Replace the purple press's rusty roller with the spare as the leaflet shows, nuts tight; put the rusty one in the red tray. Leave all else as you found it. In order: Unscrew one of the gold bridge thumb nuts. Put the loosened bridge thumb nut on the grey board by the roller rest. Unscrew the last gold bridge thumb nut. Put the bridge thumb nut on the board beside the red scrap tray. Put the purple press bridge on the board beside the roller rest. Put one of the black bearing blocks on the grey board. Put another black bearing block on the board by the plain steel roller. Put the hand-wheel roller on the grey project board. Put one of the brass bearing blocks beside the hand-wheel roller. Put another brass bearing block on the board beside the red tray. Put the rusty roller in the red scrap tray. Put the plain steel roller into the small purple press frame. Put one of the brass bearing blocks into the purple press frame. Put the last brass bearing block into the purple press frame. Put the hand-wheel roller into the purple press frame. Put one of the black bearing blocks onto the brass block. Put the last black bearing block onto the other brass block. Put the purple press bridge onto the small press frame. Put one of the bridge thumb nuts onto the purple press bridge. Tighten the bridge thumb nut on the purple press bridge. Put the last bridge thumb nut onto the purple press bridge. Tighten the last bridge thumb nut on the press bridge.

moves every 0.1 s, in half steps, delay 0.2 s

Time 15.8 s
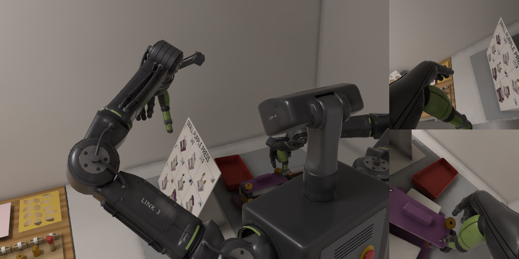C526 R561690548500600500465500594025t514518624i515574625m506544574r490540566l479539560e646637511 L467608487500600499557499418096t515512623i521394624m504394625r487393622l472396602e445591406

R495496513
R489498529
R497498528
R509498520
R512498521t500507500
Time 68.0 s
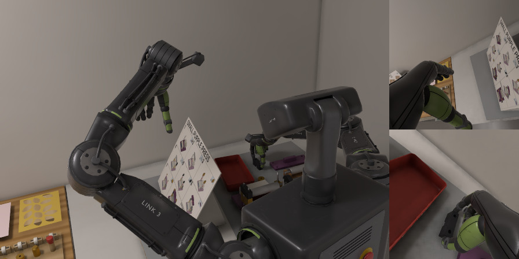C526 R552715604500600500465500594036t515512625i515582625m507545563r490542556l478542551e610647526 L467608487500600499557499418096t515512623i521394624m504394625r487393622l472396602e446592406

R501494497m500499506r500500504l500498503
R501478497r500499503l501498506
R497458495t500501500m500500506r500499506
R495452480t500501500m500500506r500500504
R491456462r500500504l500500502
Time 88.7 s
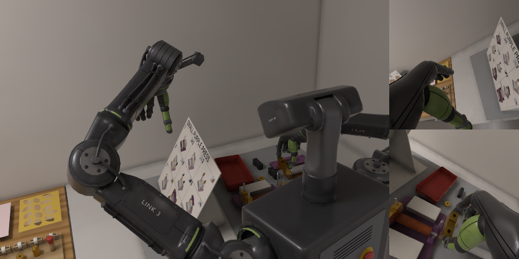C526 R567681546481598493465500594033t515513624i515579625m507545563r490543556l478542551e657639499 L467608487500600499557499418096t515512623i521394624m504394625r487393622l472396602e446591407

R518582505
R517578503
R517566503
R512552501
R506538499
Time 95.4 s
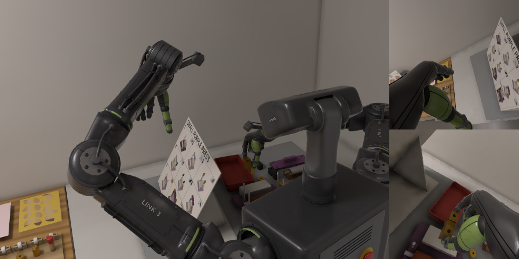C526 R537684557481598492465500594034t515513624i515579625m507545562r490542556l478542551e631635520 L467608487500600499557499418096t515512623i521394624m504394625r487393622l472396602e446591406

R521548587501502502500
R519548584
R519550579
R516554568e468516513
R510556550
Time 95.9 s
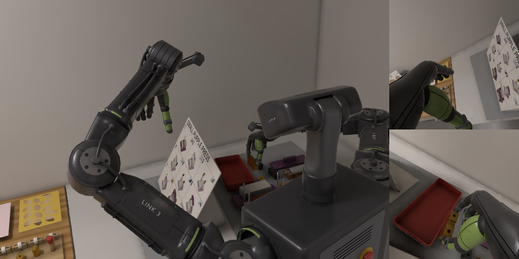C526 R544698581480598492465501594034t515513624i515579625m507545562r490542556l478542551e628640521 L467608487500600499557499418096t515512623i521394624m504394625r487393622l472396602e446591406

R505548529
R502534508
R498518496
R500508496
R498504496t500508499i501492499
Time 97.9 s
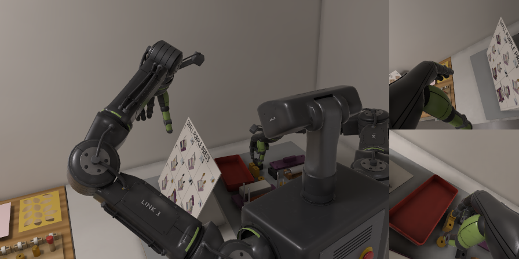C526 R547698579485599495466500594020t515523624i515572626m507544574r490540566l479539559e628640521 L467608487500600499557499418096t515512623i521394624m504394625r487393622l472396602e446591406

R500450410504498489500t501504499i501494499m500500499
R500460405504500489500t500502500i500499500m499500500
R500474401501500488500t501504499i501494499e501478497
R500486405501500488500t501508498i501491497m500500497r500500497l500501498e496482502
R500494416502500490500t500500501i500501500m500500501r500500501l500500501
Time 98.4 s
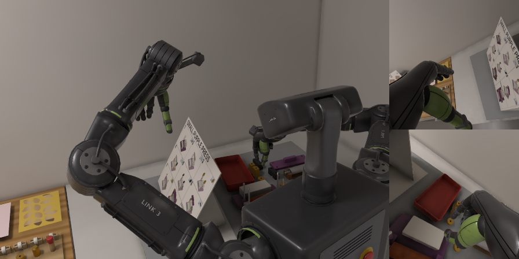C526 R547685555493600499466499594013t515527624i515566625m506544574r490540566l479539559e634635518 L467608487500600499557499418096t515512623i521394624m504394625r487393622l472396602e446591406

R499508436500500491500m500500501r500500501l500500501
R498524463t499495501
R499524483499498498500
hold
R502500495
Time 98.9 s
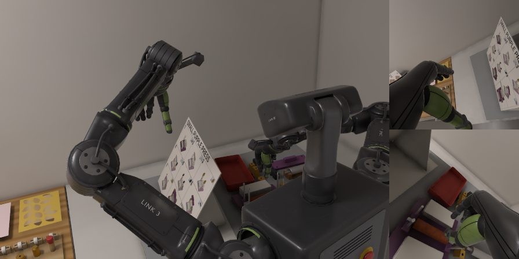C526 R547687539500600500466500594013t515527624i516566625m506544574r490540566l478539560e632633519 L467608487500600499557499418096t515512623i521394624m504394625r487393622l472396602e446591406

hold
hold
R499524498
R499554498
R498572496
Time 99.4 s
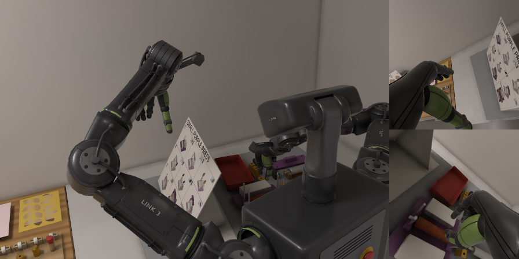C526 R547688538500600500465500594013t515526624i516566625m506544574r490540566l478539560e632634519 L467608487500600499557499418096t515512623i521394624m504394625r487393622l472396602e446591406

R498578496
R498578496
R498566496t500505500i500496500e487522506
R501542497e493512503
R501518497t500501500i499500500e496506502
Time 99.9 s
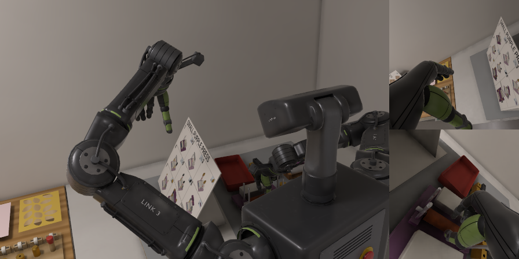C526 R546709538500600500465500594013t515526624i516566625m506544574r490540566l478539560e630641520 L467608487500600499557499418096t515512623i521394624m504394625r487393622l472396602e446591406

R501506497t501508498i501492498m500500499r500500499l501500499
Rt501516495i502484495m500500497r500500497l501500497
Rt502522493i503479492
Rt502521493m500500497r500500497l501500497
Rt503522493i504479492m500500497r500500497l501500497
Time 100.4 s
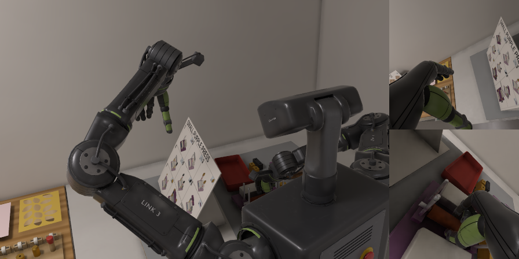C526 R546713538500600500465500594011t515528624i515565625m506544572r490540564l479539558e629643521 L467608487500600499557499418096t515512623i521394624m504394625r487393622l472396602e446591406

Rm500500497
Rt502522493m500500497r500500497l500500498
Ri503479493m500500497r500500497l500500498
hold
R499496498m500500497r500501497l500501498
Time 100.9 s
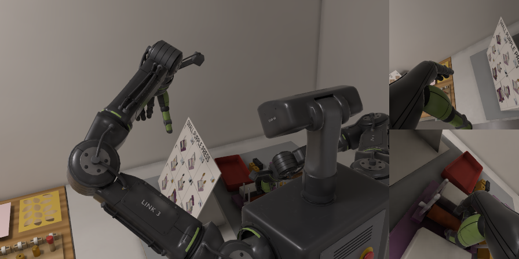C526 R547713538500600500465500594010t515529624i516564625m506544568r490540560l479539554e629643521 L467608487500600499557499418096t515512623i521394624m504394625r487393622l472396602e446591407

R499488498
R499468498m500500497
R499444498
R499418498m500501498r499501499l500501499
R498398496
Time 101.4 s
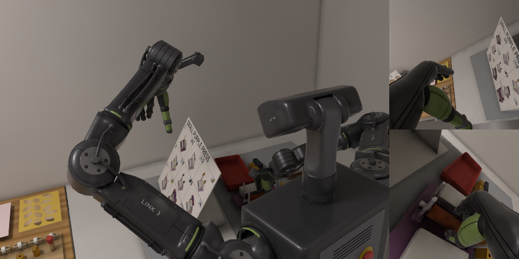C526 R547710538500600500465501594011t515529624i516565626m506544564r490541557l479540552e629642521 L467608487500600499557499418096t515512623i521394624m504394625r487393622l472396602e446591406

R498398496
R498412496500502500500t503522493r500502499l500501500
R497440504500506500500
R493466514500512500500e483480506
R487486528500522500500
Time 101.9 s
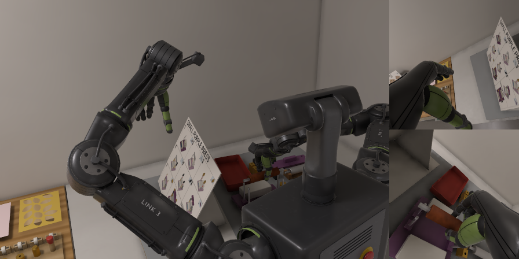C526 R546687538500600500466500594011t515529624i516565626m506545562r490543556l478542551e632635519 L467608487500600499557499418096t515512623i521394624m504394625r487393622l472396602e446591406

R480494538497530499500
R477496541497532499500
R476496544498534501500
R479496545498536501500
R481496544500536500500
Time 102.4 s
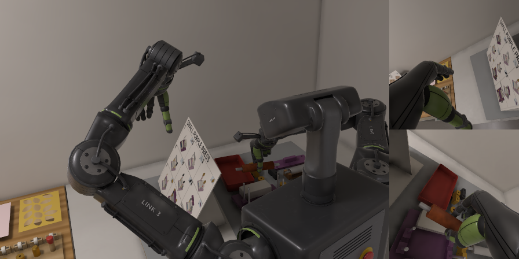C526 R542685548500600498490502599011t515529624i516565626m506545562r490543556l478542551e623632523 L467608487500600499557499418096t515512623i521394624m504394625r487393622l472396602e446591407

R478498543500536500500
R478500543498536501500
R479506545498534501500
R479514545500534500500
R479526545500536500500
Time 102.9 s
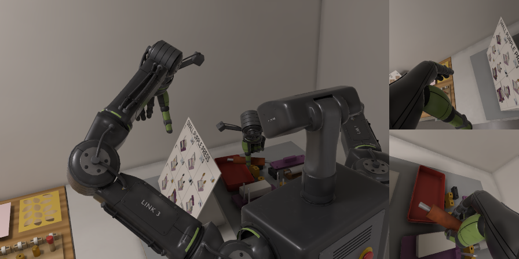C526 R536687561498600496524505597011t515529624i516565626m506545562r490543556l478542551e609632527 L467608487500600499557499418096t515512623i521394624m504394625r487393622l472396602e446591406

R478536543500536500500
R480540542500534500500
R481540544499534503500
R479538545499534503500
R480536542500534500500t504521493
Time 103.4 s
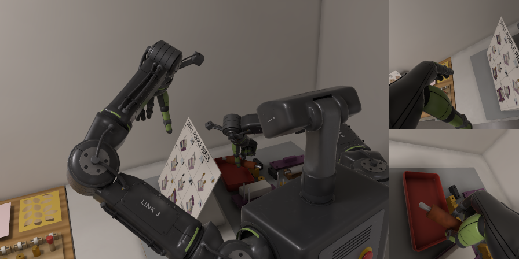C526 R531697575497600495554506584011t515529624i516565626m506545562r490543556l478542551e592637528 L467608487500600499557499418096t515512623i521394624m504394625r487393622l472396602e446591406

R484528532500526500500
R490518520500518500500
R495504509
R500496500
R504492498503502501500
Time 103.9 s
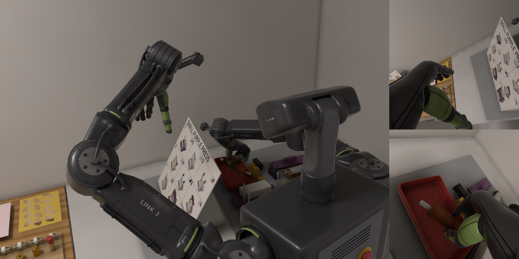C526 R526707584495600494573508568011t516529624i516565626m506545562r490543556l478542551e573644525 L467608487500600499557499418096t515512623i521394624m504394625r487393622l472396602e446591406

hold
hold
hold
hold
hold
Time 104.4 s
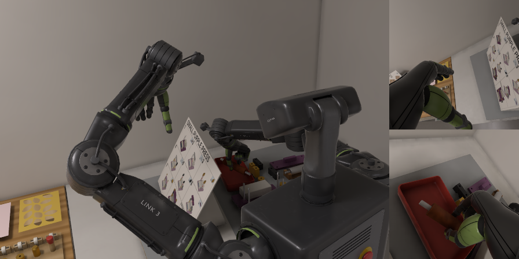C526 R526707584495600495574507567011t516529624i516565626m506545562r490543556l478542551e572644524 L467608487500600499557499418096t515512623i521394624m504394625r487393622l472396602e446591406

R503490496
hold
R503492496
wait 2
R502510499
R504526500
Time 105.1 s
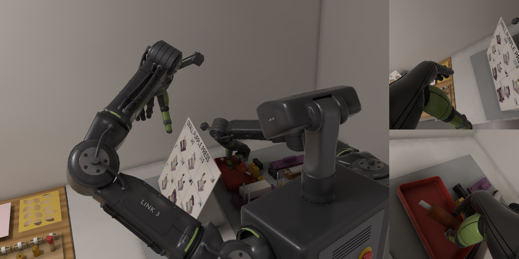C526 R526707584495600495574507567011t516529624i516565626m506545562r490543556l478542551e572644524 L467608487500600499557499418096t515512623i521394624m504394625r487393622l472396602e446591406

R504534498
R501532497
R501520497
R501510497t501516495i502484494
R501502497t500506499i500494499
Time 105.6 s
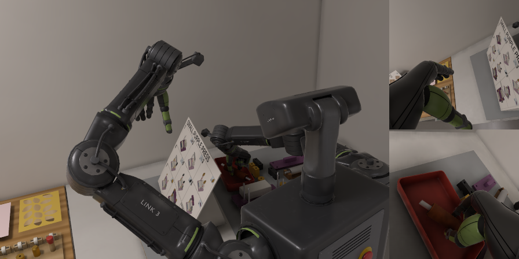C526 R527715585495600495574507567011t516529624i516565626m506545562r490543556l478542551e571648524 L467608487500600499557499418096t515512623i521394624m504394625r487393622l472396602e446591406

R500498496t500499500i500501500
Rt500497500i500503500
Rt500496500i500503500
R503498496i500502500
hold
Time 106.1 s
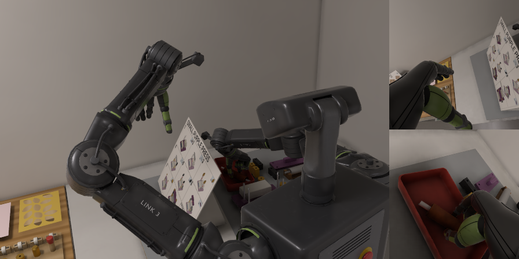C526 R527717585495600496574507567014t516527625i516567626m506545562r490543556l478542551e570650523 L467608487500600499557499418096t515512623i521394624m504394625r487393622l472396602e446591406

R504496498m500499504r500499502l500499501
R501484497t499500500i499500500m500499506r500498506l501498505
R501470497r500499504l500499504
R503458496m500500506r500497504l501498504
R505452496t500499500i500501500m500500502r500498504l501498503
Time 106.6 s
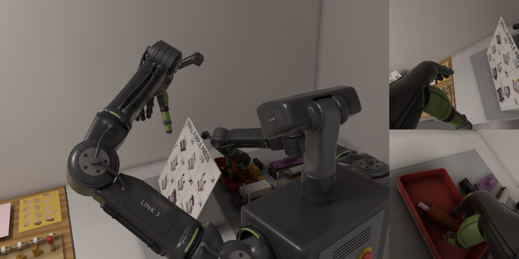C526 R527715585495600495574507567018t516524625i516569626m506544566r490542558l478541553e571649523 L467608487500600499557499418096t515512623i521394624m504394625r487393622l472396602e446591406

R513458499500494500500m500500502l501499504
R526472499500486500500m500500502
R545480501502478499500r500500502
R561486503502470499500m500500502
R567492502502466499500m500500502r500501501
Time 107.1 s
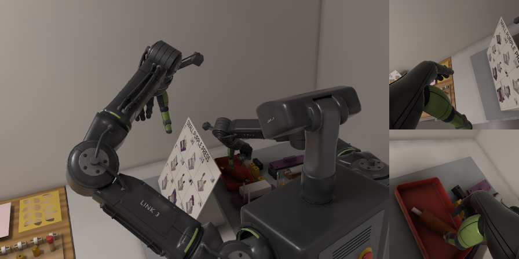C526 R529705585495600495570507571019t515523625i516570626m506544571r490540564l479539559e577643526 L467608487500600499557499418096t515512623i521394624m504394625r487393622l472396602e446591406

R566494500502466499500r500501501
R566494500502466499500m500500502
R567494502503464501500
R566494500503466501500
R567494502502466499500
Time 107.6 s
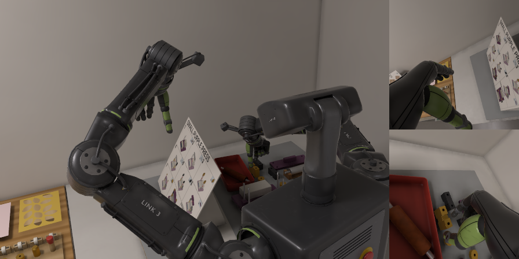C526 R547704586498600496545504589019t515523625i516570626m506544574r490540566l479539559e603640528 L467608487500600499557499418096t515512623i521394624m504394625r487393622l472396602e446591406

R567496502502464499500
R569496501502464499500
R566494500502466499500
R566494500503466501500
R566494500503466501500
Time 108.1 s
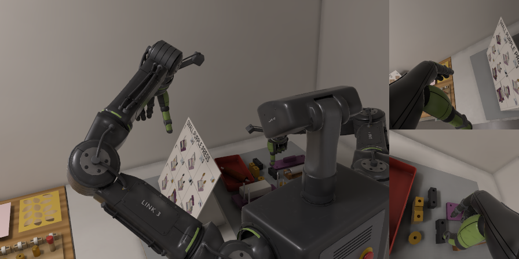C526 R566703586499600497513503599019t515523625i516570626m506544574r490540566l479539559e627639522 L467608487500600499557499418096t515512623i521394624m504394625r487393622l472396602e446591406

R566494500502466499500
R565494503502466499500
R563494502503466501500
R548500499503472501500
R532508498502480499500
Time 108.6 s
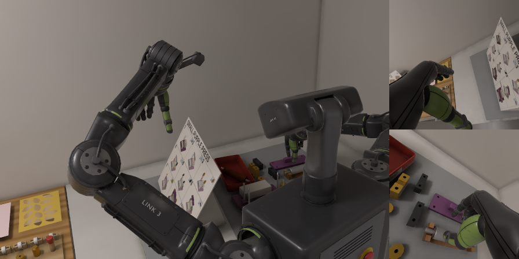C526 R584702587500600499480501598019t515523625i516570626m506544574r490540566l479539559e644640512 L467608487500600499557499418096t515512623i521394624m504394625r487393622l472396602e446592406

R519520498502488499500
R513528499
R505518497
hold
R500498496
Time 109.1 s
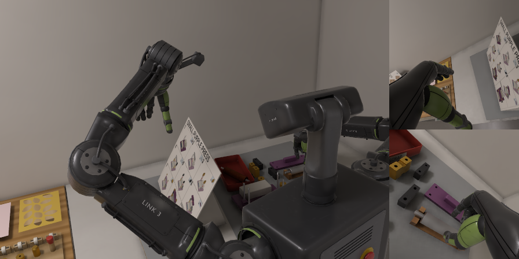C526 R593707587500600500464500593019t515523625i516570626m506544574r490540566l479539559e649641507 L467608487500600499557499418096t515512623i521394624m504394625r487393622l472396602e446592406

hold
hold
R502508495
R503520492499502498500
R503530492
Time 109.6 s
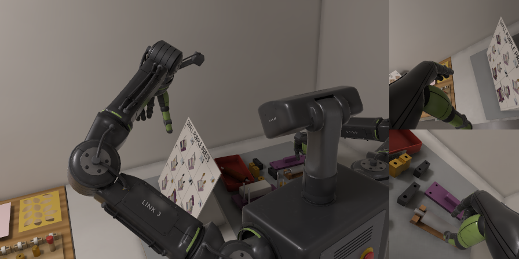C526 R593708587500600500465500594019t515523625i516570626m506544574r490540566l479539559e649642507 L467608487500600499557499418096t515512623i521394624m504394625r487393622l472396602e446592406

R500532496t500507500i500493500
R499524498t500511500
R499512498t500508500i500495500
R500504496t500503499i500493498m500500499r500500499
Rt501510496i502485495m500500497r500500497l500500498
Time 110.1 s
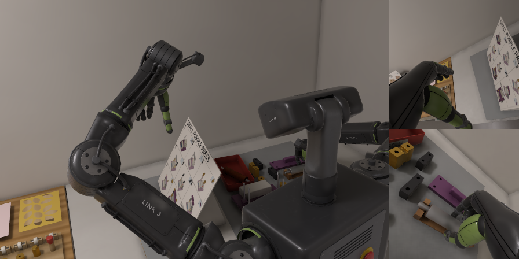C526 R593715587500600500465500594013t515528625i515567626m506544574r490540566l479539559e648643508 L467608487500600499557499418096t515512623i521394624m504394625r487393622l472396602e446592406

Rt502518493i504477492
Rm500500497r500500497l501500497
Rt502521493i503478492m500500497r500500497
Rt501520494m500500497l501501497
Rm500500497r500500497
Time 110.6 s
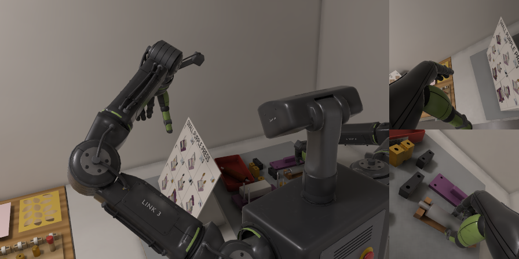C526 R594716587501600500466500594010t516529624i517565626m506544571r490540563l479539557e648643508 L467608487500600499557499418096t515512623i521394624m504394625r487393622l472396602e446592406

Rm500500497l500500498
Rm500500497r500501497l500500498
R498492496
R498484496m500500497r500501498l500501498
R499464498
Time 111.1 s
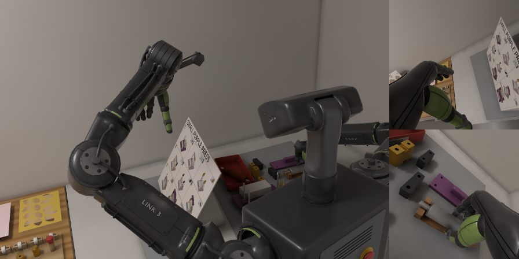C526 R594716586501600500465500594010t515529624i516565625m507544567r490540559l479540554e648643508 L467608487500600499557499418096t515512623i521394624m504394625r487393622l472396602e446592406

R496442497t502521493m500501498r499501498
R486438484
R474442468m500501499l500501499
R457442451e507488497
R443442439e502488499
